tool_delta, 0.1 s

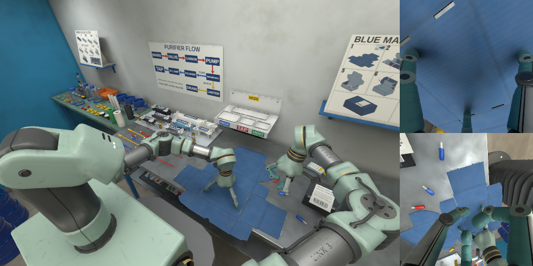R 270 623 451, -23 97 -10, -95 -25 -17, 9, tips 0 0 147, 17 9 108, -17 10 108. L 66 778 545, 0 100 0, 57 0 82, 142, tips 0 97 138, 85 -47 139, -86 -47 139. Base. Camera 784, -5 59 80, 100 8 0

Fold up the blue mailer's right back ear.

R500500500500500500501t500500500i500500500m500500500 L501492508499500500500t500498501i496489497m505490498 B500500500
